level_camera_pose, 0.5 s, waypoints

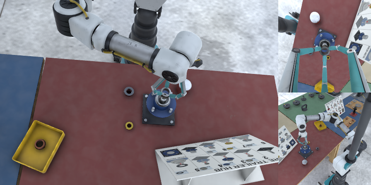R 182 917 422, 0 100 1, -16 0 -99, 31, tips 0 -21 198, 20 12 199, -19 11 198. Base. Camera 1116, 8 91 41, 100 -9 0
R546729355500600501484500401031t500500500i500500500m500500500 B500500500

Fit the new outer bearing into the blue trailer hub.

R546732355500600500484500401016t500528489i460477479m539479481
